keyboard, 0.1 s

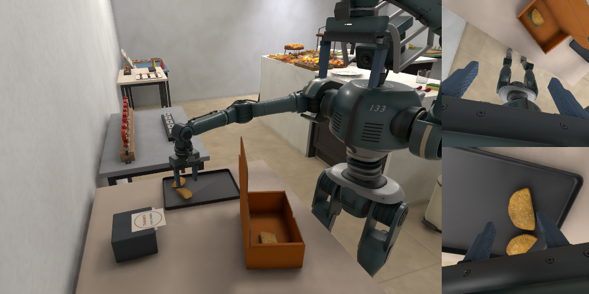R -152 592 919, 0 100 0, -79 0 -62, 65. L 273 134 614, 0 100 0, -58 0 82, 110. Base. Camera 657, -1 44 90, 100 3 0

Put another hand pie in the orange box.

R> a1
